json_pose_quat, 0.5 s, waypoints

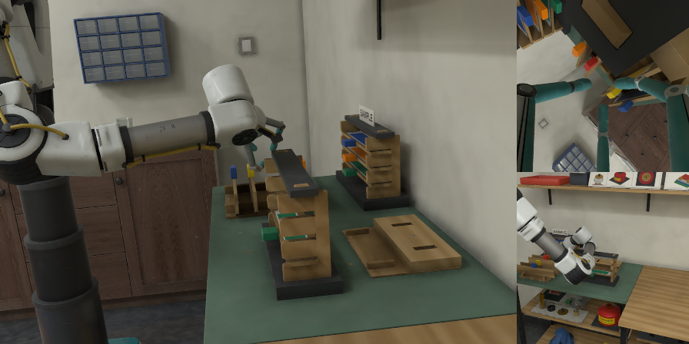R 540 -79 961, 23 78 -58, -92 -2 -39, 37, tips 0 -25 199, 21 12 199, -21 13 199. Base. Camera 476 -1205 1215, 4 97 -26, 99 -7 -8
{"arm": {"position": [0.540, -0.079, 0.961], "rotation": [0.423, -0.693, 0.558, 0.172], "gripper": 0.037, "thumb": [0.000, -0.025, 0.199], "index": [0.021, 0.012, 0.199], "middle": [-0.021, 0.013, 0.199]}, "base": [0.000, 0.000, 0.000]}

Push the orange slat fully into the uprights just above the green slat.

{"arm": {"position": [0.639, 0.041, 0.924], "rotation": [0.260, -0.661, 0.645, 0.283], "gripper": 0.036, "middle": [-0.022, 0.013, 0.199]}}
